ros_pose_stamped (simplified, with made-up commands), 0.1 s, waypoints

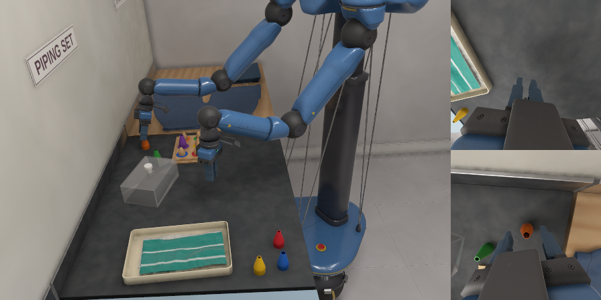R 693 -389 874, 25 -7 -97, -27 -96 0, 58. L 620 120 917, 5 -1 -100, -80 -59 -4, 16. Base. Camera 1080 1098 1692, -40 -75 -53, -86 51 -6
right_pose: {position: {x: 0.6929, y: -0.3886, z: 0.8735}, orientation: {x: 0.982, y: -0.134, z: 0.129, w: 0.018}}
right_gripper: {position: 0.0581}
left_pose: {position: {x: 0.6198, y: 0.1202, z: 0.9172}, orientation: {x: -0.893, y: 0.450, z: -0.025, w: 0.008}}
left_gripper: {position: 0.0162}
base: {forward: 0.0000, left: 0.0000, turn_left: 0.000}

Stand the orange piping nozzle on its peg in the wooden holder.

right_pose: {position: {x: 0.6941, y: -0.3889, z: 0.8321}, orientation: {x: 0.983, y: -0.132, z: 0.129, w: 0.015}}
left_pose: {position: {x: 0.6197, y: 0.1200, z: 0.9167}, orientation: {x: -0.893, y: 0.450, z: -0.025, w: 0.008}}
base: {forward: 0.0000, left: -0.0001, turn_left: 0.000}
